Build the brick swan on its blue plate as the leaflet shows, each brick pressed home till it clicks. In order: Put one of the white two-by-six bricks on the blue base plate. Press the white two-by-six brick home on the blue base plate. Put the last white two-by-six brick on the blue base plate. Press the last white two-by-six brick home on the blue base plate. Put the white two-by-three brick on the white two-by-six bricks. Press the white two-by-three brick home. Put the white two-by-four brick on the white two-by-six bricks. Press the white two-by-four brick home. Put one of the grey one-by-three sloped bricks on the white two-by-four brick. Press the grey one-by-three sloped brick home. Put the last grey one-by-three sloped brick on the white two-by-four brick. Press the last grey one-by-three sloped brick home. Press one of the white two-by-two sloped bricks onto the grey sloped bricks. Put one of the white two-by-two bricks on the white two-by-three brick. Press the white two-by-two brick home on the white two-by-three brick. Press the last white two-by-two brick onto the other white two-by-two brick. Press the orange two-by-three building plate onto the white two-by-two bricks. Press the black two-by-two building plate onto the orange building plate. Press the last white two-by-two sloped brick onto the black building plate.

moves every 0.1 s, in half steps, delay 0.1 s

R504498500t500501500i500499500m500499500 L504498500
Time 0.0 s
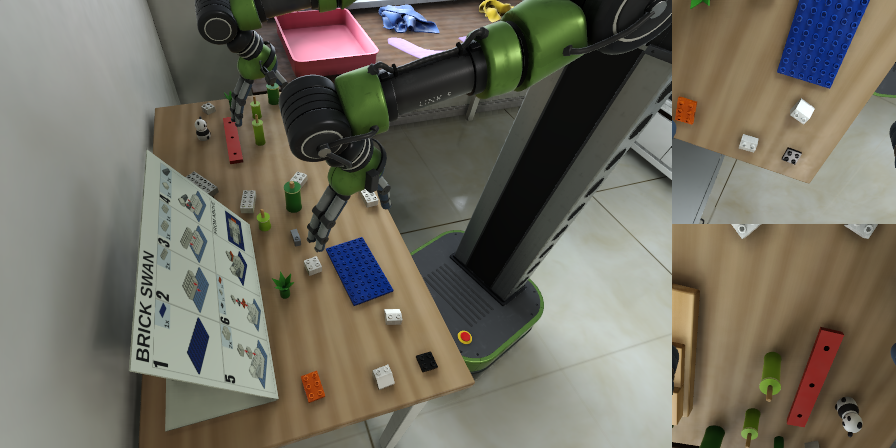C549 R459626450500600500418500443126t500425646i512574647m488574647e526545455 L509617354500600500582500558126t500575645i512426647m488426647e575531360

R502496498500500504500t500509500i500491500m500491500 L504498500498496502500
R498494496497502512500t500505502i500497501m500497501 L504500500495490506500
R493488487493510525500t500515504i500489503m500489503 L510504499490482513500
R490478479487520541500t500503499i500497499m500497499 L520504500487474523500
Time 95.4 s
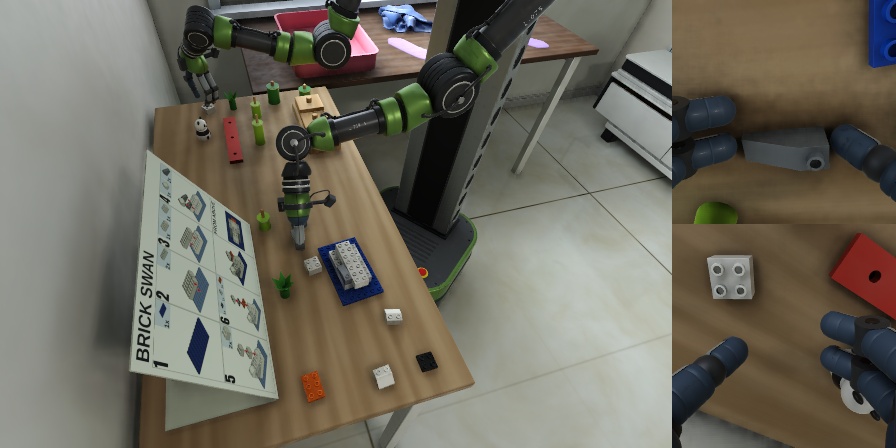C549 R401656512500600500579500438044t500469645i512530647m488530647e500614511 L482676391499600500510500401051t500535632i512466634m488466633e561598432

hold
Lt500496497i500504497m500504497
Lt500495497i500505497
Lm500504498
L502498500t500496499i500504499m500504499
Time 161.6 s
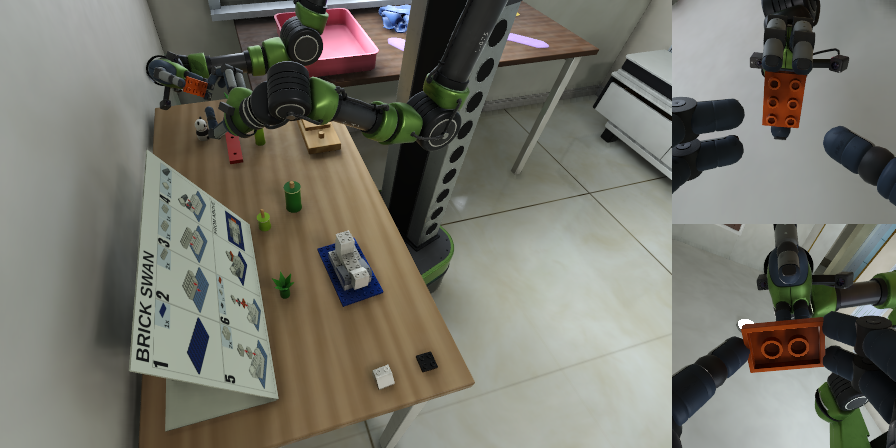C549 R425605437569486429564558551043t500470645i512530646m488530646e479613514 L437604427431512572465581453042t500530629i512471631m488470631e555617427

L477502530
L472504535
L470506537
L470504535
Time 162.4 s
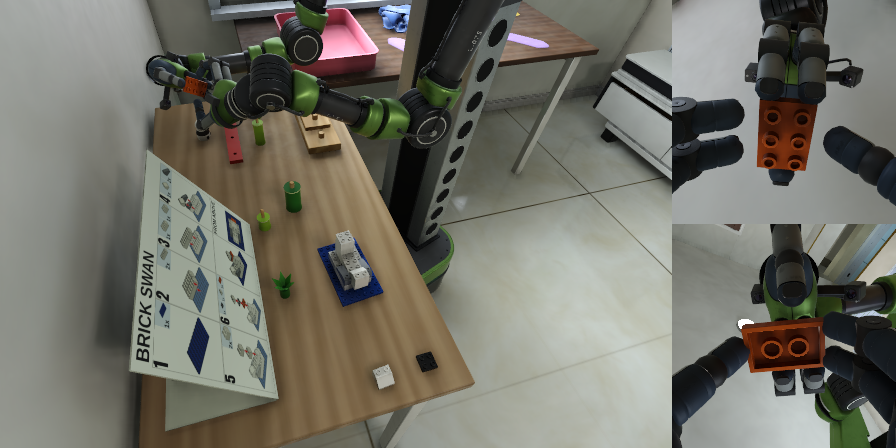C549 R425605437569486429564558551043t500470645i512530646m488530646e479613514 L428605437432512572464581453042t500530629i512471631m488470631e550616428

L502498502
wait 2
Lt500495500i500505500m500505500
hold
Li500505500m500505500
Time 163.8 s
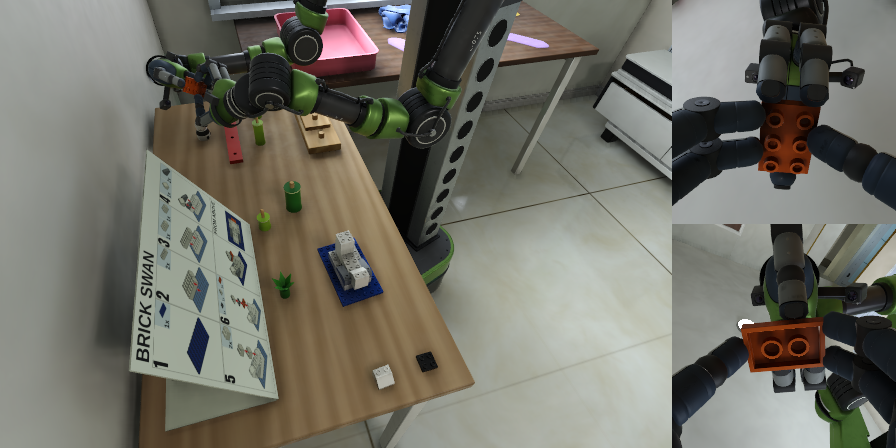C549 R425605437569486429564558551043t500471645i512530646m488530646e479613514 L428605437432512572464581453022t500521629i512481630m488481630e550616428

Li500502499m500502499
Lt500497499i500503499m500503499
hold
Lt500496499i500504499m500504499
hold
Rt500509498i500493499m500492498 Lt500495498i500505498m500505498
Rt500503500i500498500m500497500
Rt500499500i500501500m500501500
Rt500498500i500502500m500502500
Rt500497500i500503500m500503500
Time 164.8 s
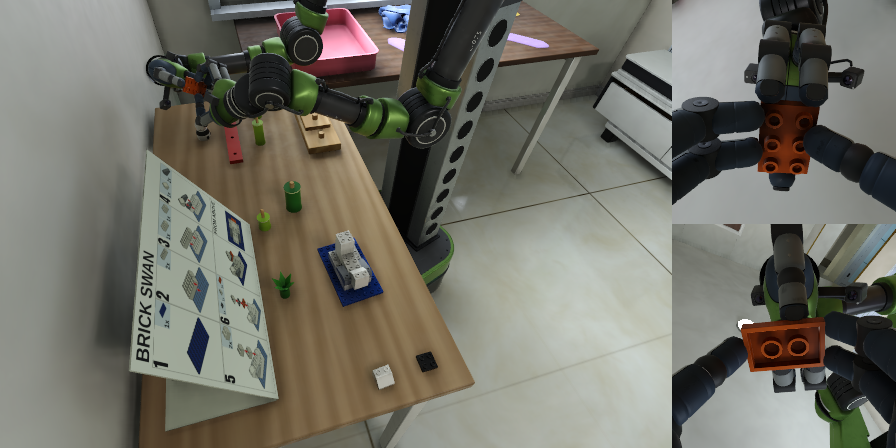C549 R425605437569486429564558551048t500468645i512532646m488532647e479613514 L428605437432512572464581453021t500519629i512481630m488481630e550616428

Rt500496500i500504500m500504500
Rt500494500i500505500m500504500
Lt500494497i500506498m500505498
Ri500502500m500502500
hold
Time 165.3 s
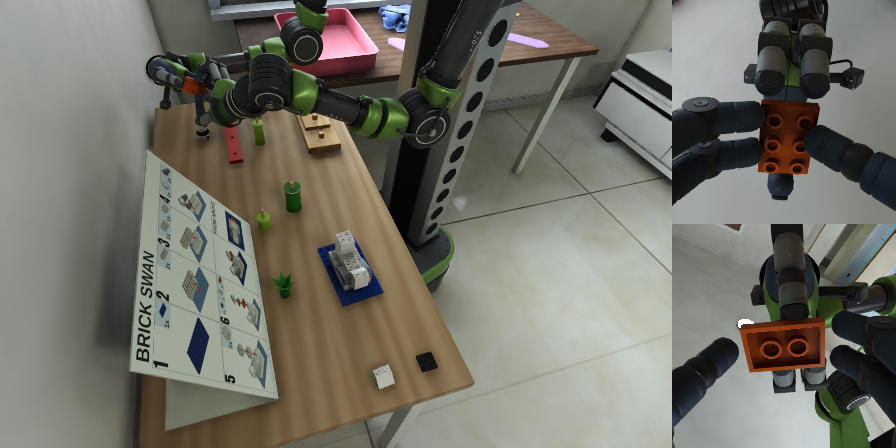C549 R425605437569486429564558551057t500462645i512537646m488536647e479613514 L428605437432512572464581453021t500519629i512481631m488481630e550616428

Rm500501500
R500498504
R493500509
R484502520
R472504531
R463506540
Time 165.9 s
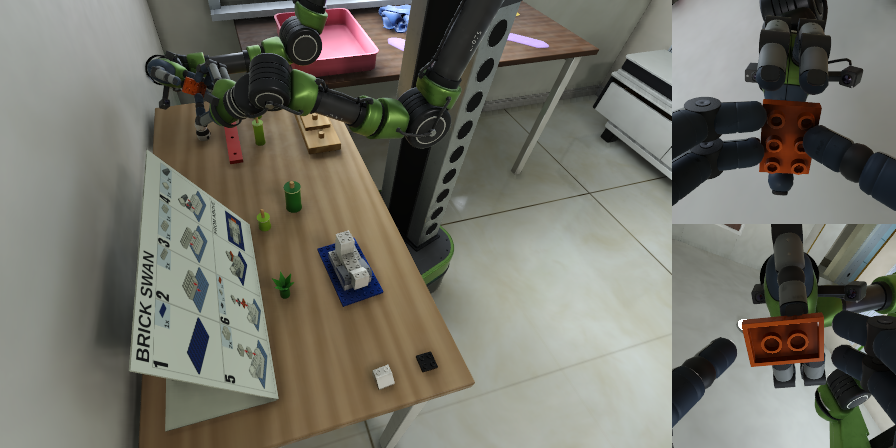C549 R423605439569486429564558551057t500462645i512537646m488537647e477613515 L428605437432512572464581453019t500519628i512482630m488482630e550616428

R459506546
R463506540500500502500
R472504533
hold
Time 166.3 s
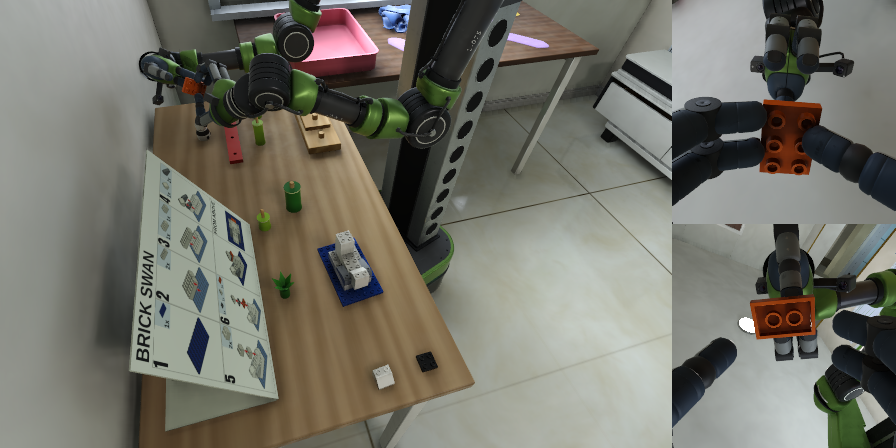C549 R417607446569486429564558551057t500462645i512537646m488537647e473611515 L428605437432512572464581453019t500518628i512482630m488482630e550616428

R495500509
hold
hold
hold
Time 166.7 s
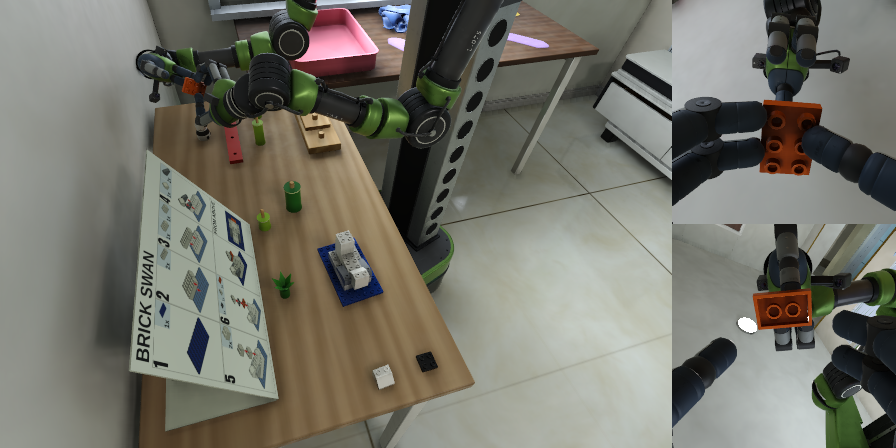C549 R415607448569487429563558551057t500462645i512537646m488537647e471610516 L428605437432512572464581453019t500518628i512482630m488482630e550616428

L511502493505498494500
L524508485510492487500
L544516469521482470500
L561522457533472455500
L574526448549460439500
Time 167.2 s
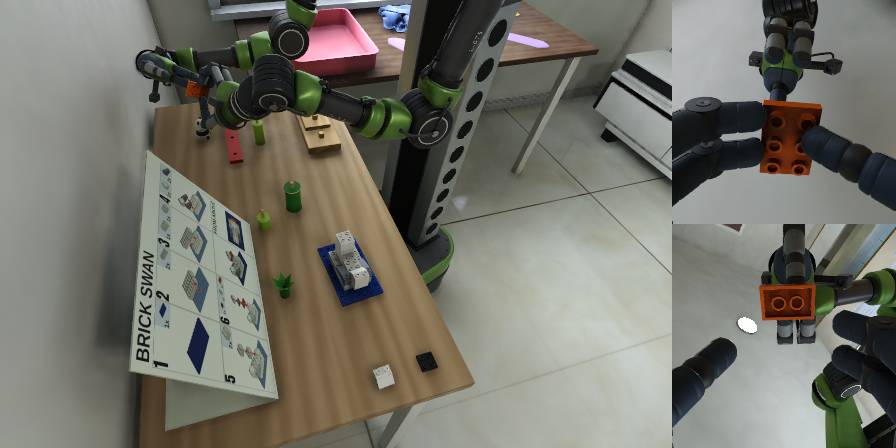C549 R415607448569487429563558551057t500462645i512537646m488537647e471610516 L432607434429514569476587457019t500518628i512482630m488482630e553616428

L581530445562452429500
L581530445573444424500
L577530446579440424500
L572528452583438429500
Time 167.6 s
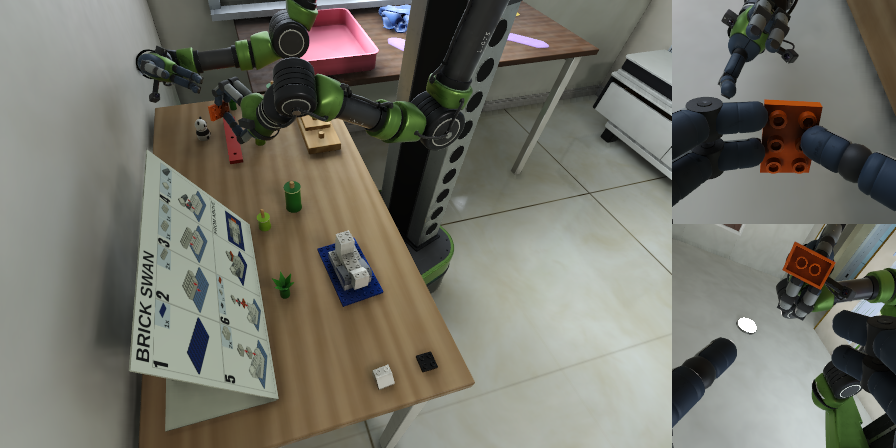C549 R415607448569487429563558551057t500462645i512537646m488537647e470610516 L445612424418522553522597492018t500518628i512483630m488483630e559618428

L567526455584436433500
L563524459585434439500
L561524461587434441500
L559524460589434442500
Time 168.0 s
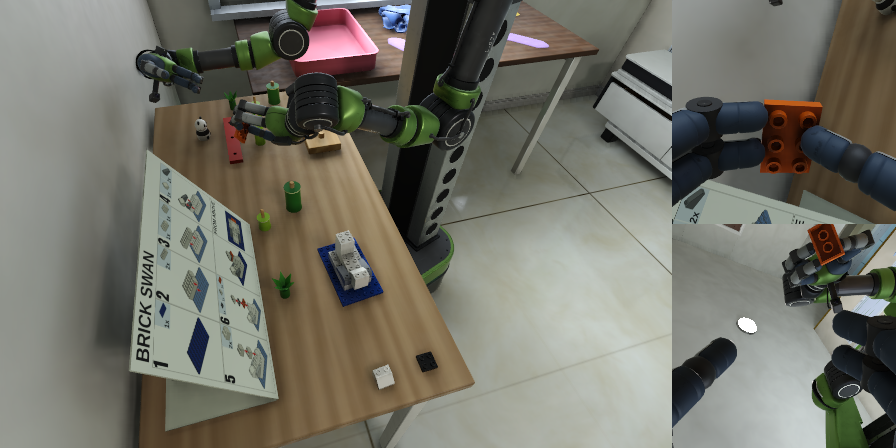C549 R415607448569487429563558551057t500462645i512537646m488537647e470610516 L455617416412534534547573550018t500518628i512483630m488483630e565618430

L557522458589436440500
L557522456588436437500
L557522456586438433500
L559520456583438429500
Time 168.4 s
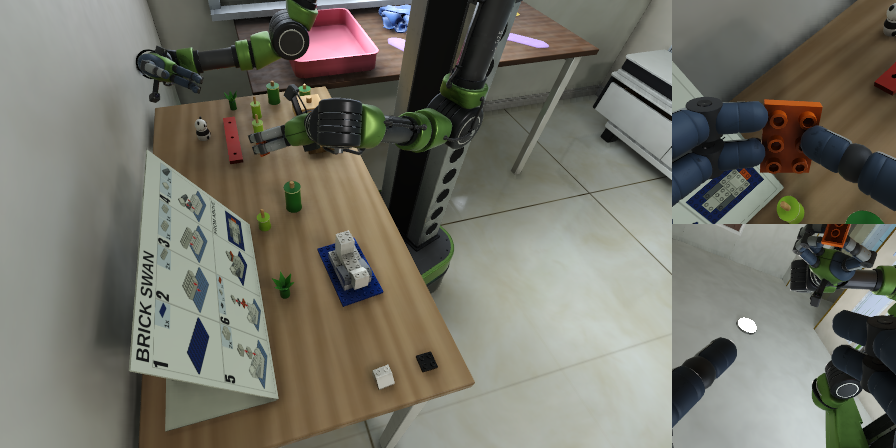C549 R415607448569487429563558551057t500462645i512537646m488537647e470610516 L465621409416550523536519591018t500518628i512483630m488483630e569619431

L560520454579438426500
L560520452573434424500
L560522450567430421500
L562522451557424420500
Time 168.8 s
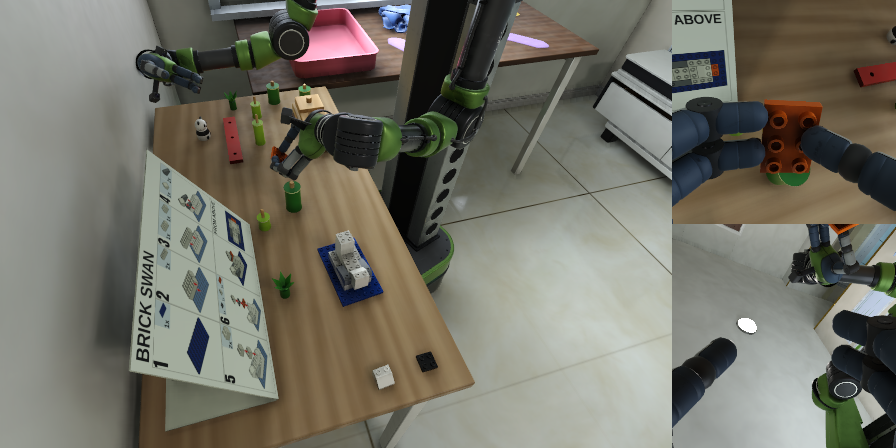C549 R415607448569487429563558551057t500462645i512537646m488537647e470610516 L475626401435572522497468595018t500518628i512483630m488483630e569619430

L564524451549418419500
L566526451539410422500
L566530451529404425500
L568534449518398432500
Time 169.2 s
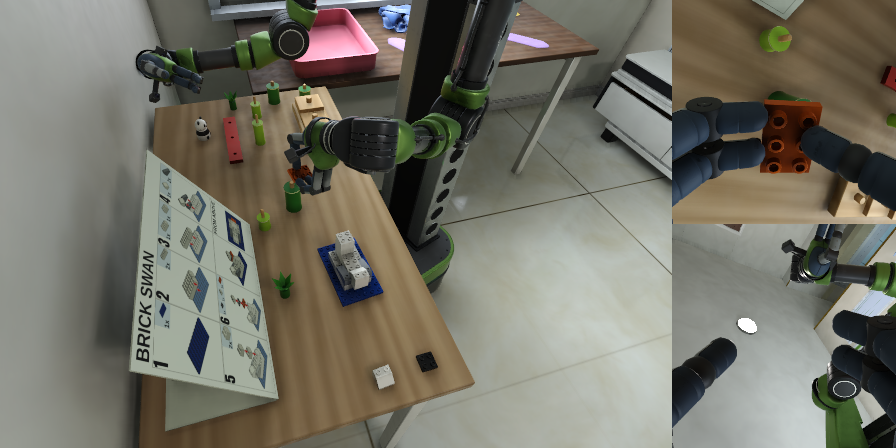C549 R415607448569487429563558551057t500462645i512537646m488537647e470610516 L486631392463590521438459567018t500518628i512483630m488483630e570619431

L570538448509394437500
L575544444500388446500
L575550442491388453500
L570558448486398462500
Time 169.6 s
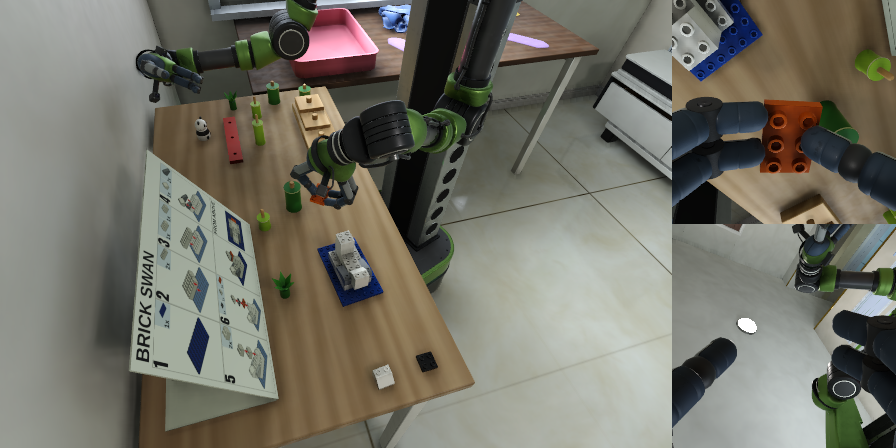C549 R415607448569487429563558551057t500462645i512537646m488537647e470610516 L498638383488599511402486512018t500518628i512483630m488483630e574619436

L561562457485412472500
L541558472488440483500
R502498500 L522546486491468491500
L508530497494488495500
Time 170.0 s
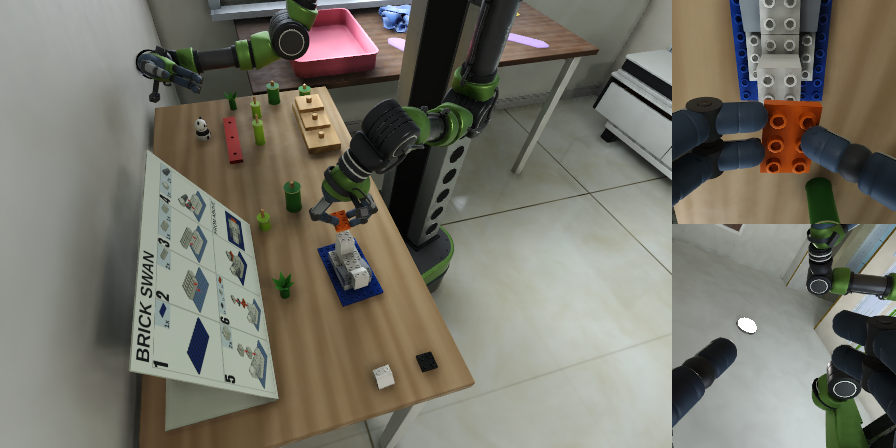C549 R415607448569487429563558551057t500462645i512537646m488537647e470610516 L508648375500600502406501466018t500518628i512483630m488483630e579618441

hold
L502504500
hold
hold
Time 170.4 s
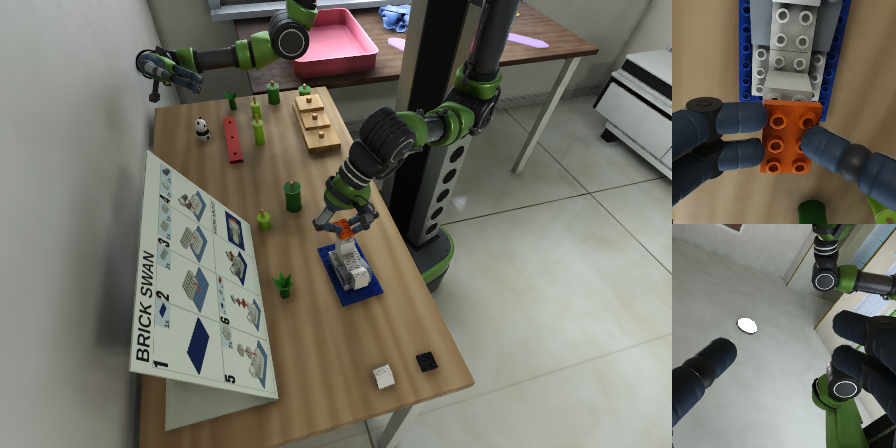C549 R415607448569487429563558551057t500462645i512537646m488537647e470610516 L508650375502600500407502463018t500518628i512483630m488483630e580618442

L506504503494500513500
L510508503491498523500
L511512505491498523500
L508514503
L502514502
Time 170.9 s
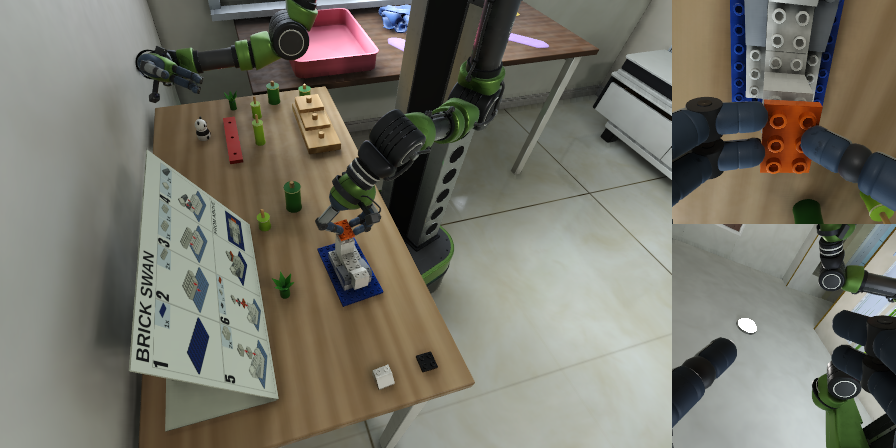C549 R415607448569487429563558551057t500462645i512537646m488537647e470610516 L509652375493600497408492463018t500518628i512483630m488483630e584617447

L500514500
hold
hold
hold
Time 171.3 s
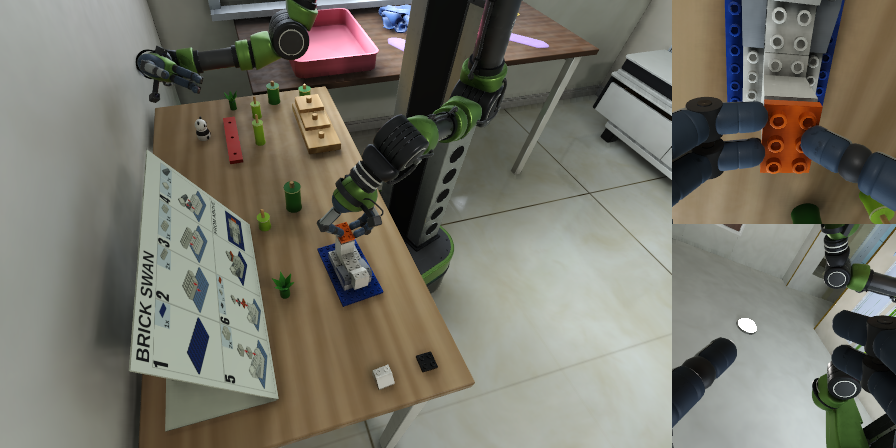C549 R415607448569487429563558551057t500462645i512537646m488537647e470610516 L509654376490599496408490463018t500518628i512483630m488483630e585617449

hold
L502502500
L502506500
L504512500
L506516503
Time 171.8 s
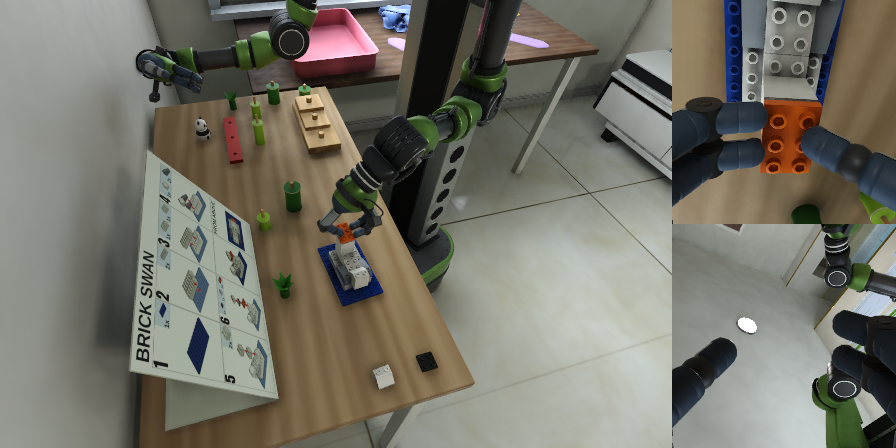C549 R415607448569487429563558551057t500462645i512537646m488537647e470610516 L509654376490599496408489463018t500518628i512483630m488483630e585617449

L506520503500500498500
L506522503
hold
hold
